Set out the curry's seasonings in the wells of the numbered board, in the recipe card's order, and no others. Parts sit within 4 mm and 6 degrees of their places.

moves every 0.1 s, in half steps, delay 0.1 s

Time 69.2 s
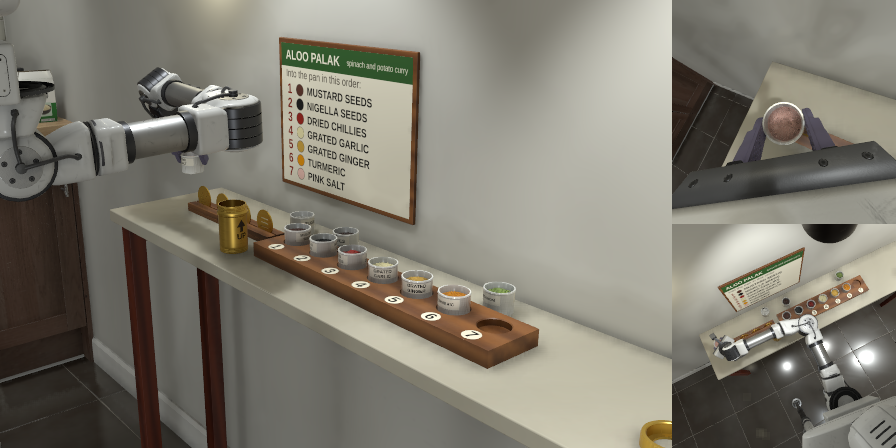C519 R425609694521580557594500465050e460565582

R575500411500520500500
R575500411500520500500
R573502411500522500500
R573502411498522500500
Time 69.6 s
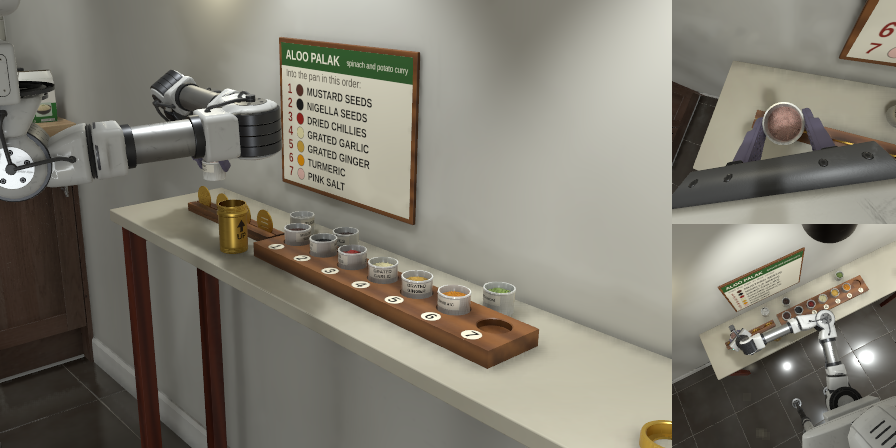C519 R440608674529580553588500452050e468565563

R573500411498520502500
R573500411500520500500
R573500411500520500500
R571500410500520500500
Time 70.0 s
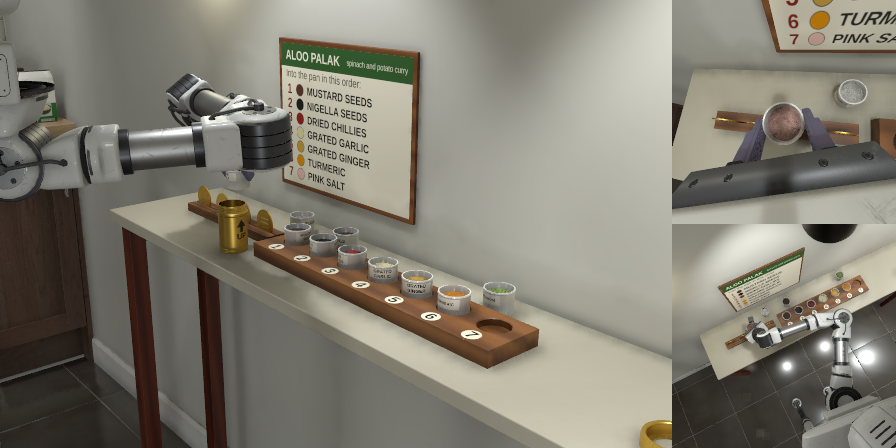C519 R453608657536580549581500441050e471566548

R571500410500520500500
R571500410498522500500
R573500411498522500500
R573500411500520500500
